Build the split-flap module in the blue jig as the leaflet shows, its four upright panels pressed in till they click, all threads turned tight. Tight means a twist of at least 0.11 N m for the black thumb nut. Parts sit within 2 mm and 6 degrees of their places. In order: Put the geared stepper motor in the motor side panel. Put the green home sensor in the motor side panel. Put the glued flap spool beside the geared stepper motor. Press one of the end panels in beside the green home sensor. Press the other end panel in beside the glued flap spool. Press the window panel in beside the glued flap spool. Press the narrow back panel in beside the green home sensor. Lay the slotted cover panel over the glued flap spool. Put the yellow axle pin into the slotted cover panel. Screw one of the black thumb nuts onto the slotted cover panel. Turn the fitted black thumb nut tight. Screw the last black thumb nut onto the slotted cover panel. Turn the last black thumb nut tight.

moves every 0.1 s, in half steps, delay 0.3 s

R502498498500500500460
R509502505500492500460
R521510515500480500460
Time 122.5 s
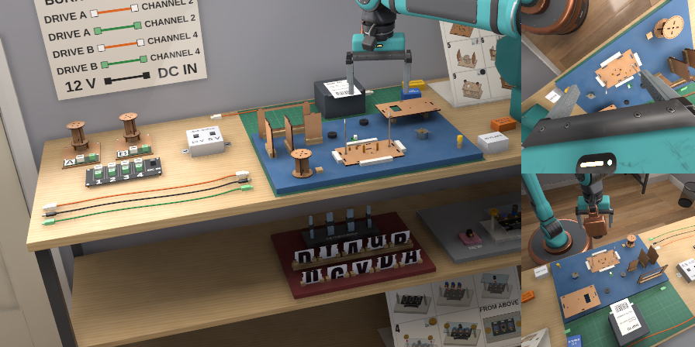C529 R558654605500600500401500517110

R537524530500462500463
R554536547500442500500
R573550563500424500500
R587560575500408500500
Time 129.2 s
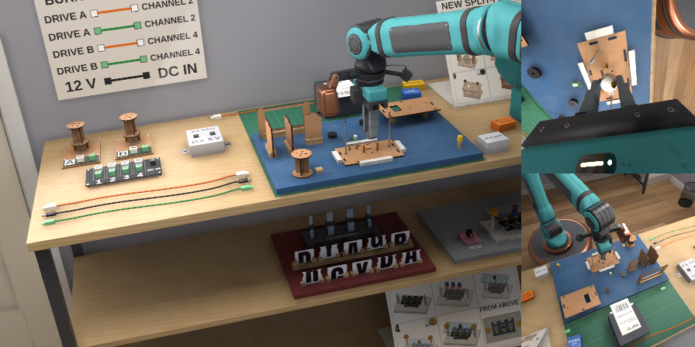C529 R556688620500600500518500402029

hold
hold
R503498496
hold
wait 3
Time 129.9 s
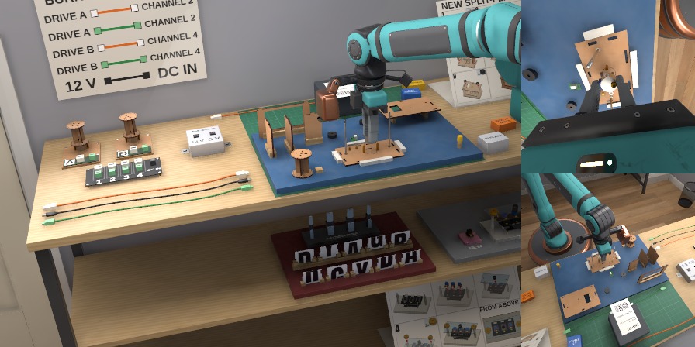C529 R556690620500600500518500402029

R500500498
R500502498
R500504498
R502504498
R502506498
R502508498
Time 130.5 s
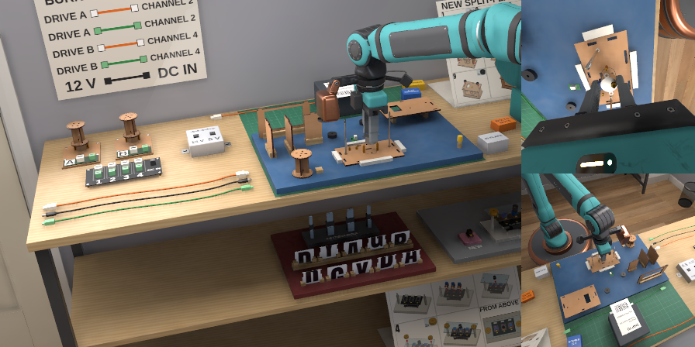C529 R556690620500600500518500402029

R500508498
R500508498
R500508498
R502508498
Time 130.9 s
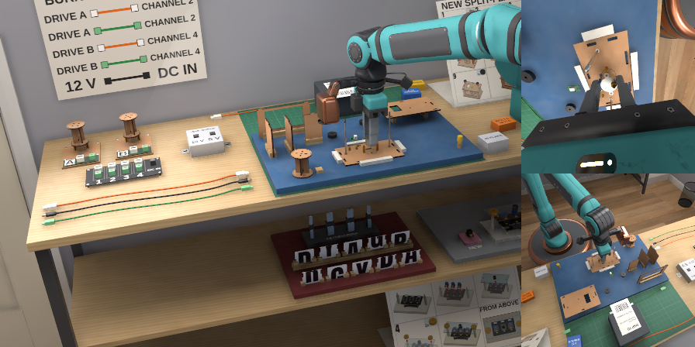C529 R556692620500600500518500402029

R502510498
R502510498
R500510498
R500508498
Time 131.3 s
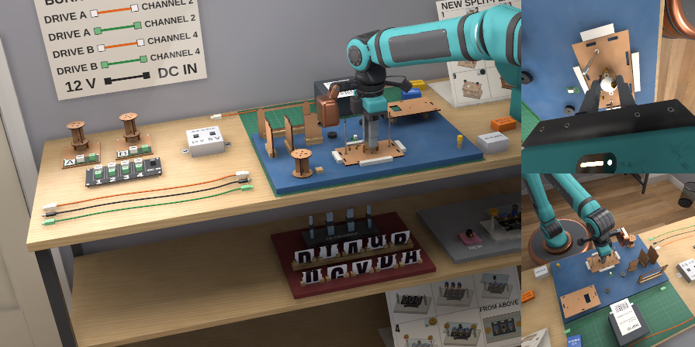C529 R556694620500600500518500402029

R500508498
R502506498
hold
hold
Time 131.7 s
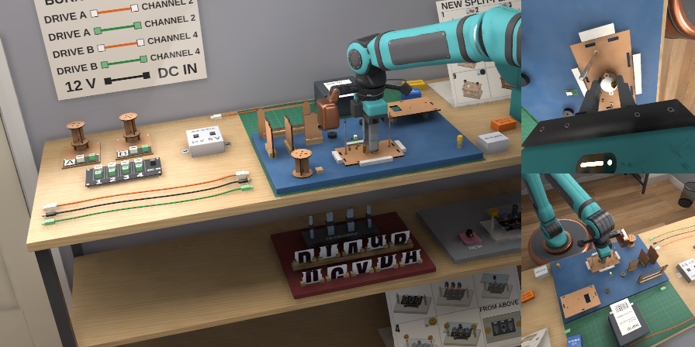C529 R556696620500600500518500402029

R502500498500500500513
R500498498
hold
hold
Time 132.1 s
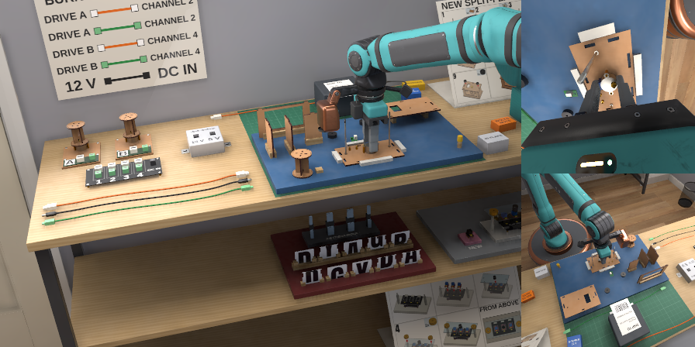C529 R556697620500600500518500402029

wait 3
R502478498
R502460498500504500500
R499448508502524500500
R495450517502550500500
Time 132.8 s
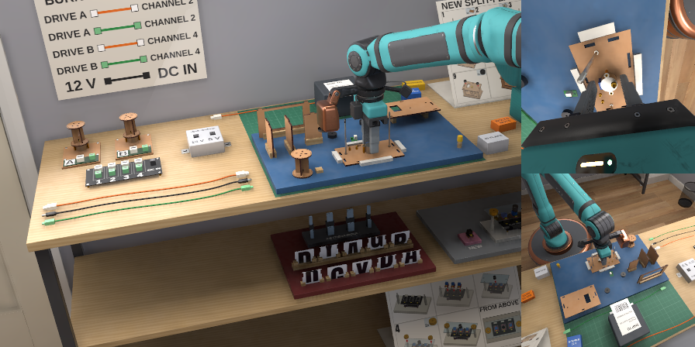C529 R556697620500600500518500402042

R491462531504580501500
R487476539504602502482
R486486543504614502500
R487492544505618503500
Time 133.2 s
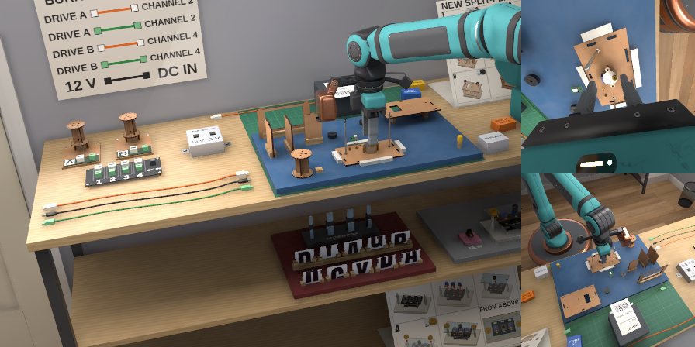C529 R556690622500600500507500400042

R485496545506620504500
R488500545506618506500
R487504543505612506500
R489508540505602507500
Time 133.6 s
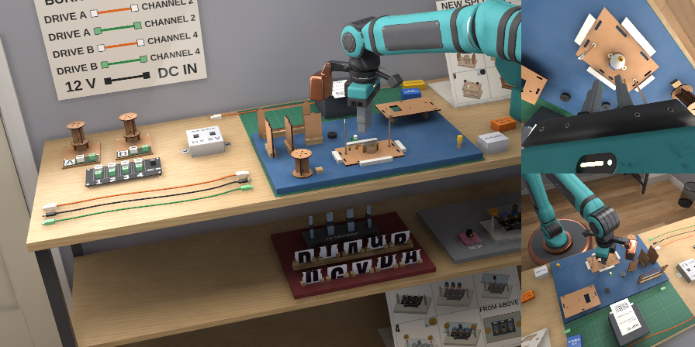C529 R553687629500600502448502415024

R489516533504588505500
R492522527503572503500
R494524517503548503500
R499526508502526502500
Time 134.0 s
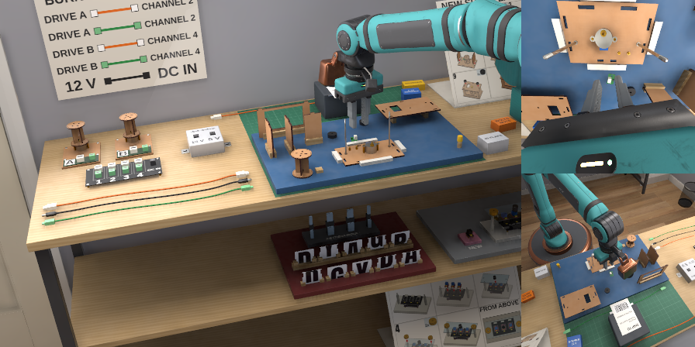C529 R551688636499600505406501465024

R500518502
hold
hold
hold
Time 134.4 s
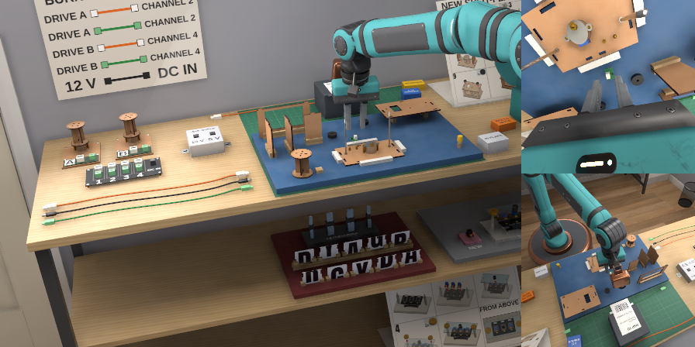C529 R550692640500600507400500498024

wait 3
R502508498
R502518496
R502524498
R500522498
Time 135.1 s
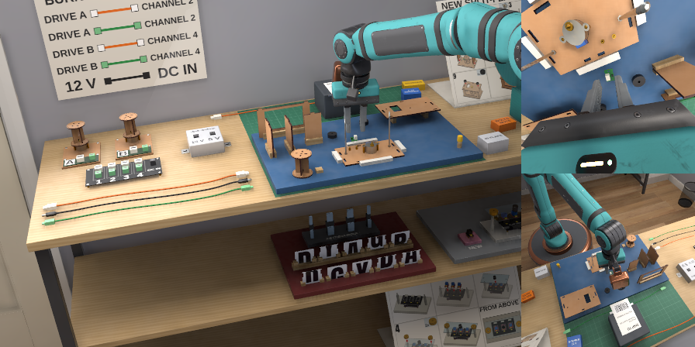C529 R550694640499600507400500499024

R500514498
hold
hold
hold
